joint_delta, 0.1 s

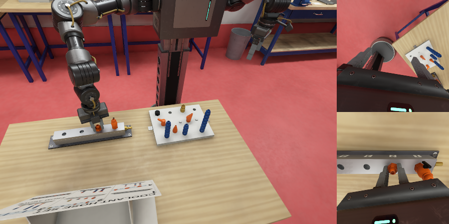R joints 93 59 -122 79 -62 7 -80, 496 -546 63, 0 0 -100, -19 98 0, 23. L joints 138 26 -125 125 -57 29 -139, 430 197 338, 0 0 -100, 60 -80 0, 110. Torso joints 773. Base. Camera 1070 -437 729, -65 25 -72, 28 96 8

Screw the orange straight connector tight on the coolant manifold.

R498501506500496498529477 B500500500
